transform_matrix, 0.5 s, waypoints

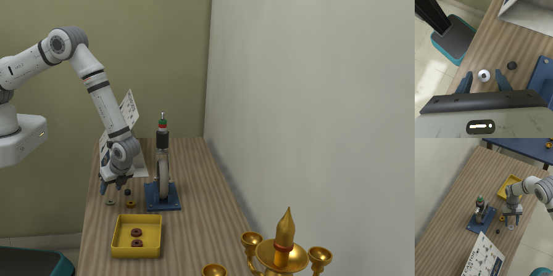R 509 -98 59, -35 36 -87, 71 70 0, 52. Camera 893 -1371 767, -4 93 -36, 100 7 6
matrix: -0.613 0.709 -0.348 0.509 0.614 0.705 0.355 -0.098 0.498 0.004 -0.867 0.059; gripper: 0.052

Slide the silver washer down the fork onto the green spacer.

matrix: -0.617 0.705 -0.349 0.506 0.612 0.709 0.351 -0.098 0.495 0.003 -0.869 0.021
